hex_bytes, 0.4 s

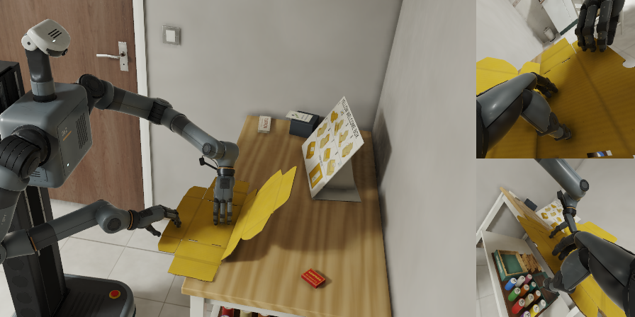R -187 1079 1269, 45 86 26, 74 -52 44, 52, tips 17 12 124, 27 81 124, 6 81 124, -16 82 121. L -5 1072 1348, 1 100 -1, 0 1 100, 79, tips 17 2 124, 28 -94 125, 6 -93 124, -17 -95 121. Base. Camera 1870, 3 53 85, 100 -6 0

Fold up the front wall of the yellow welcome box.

74F8BF8B780080080073B8008008008008008008008008008008008008018087FF8008008002B78008008008008008008007F3803800800800800800800
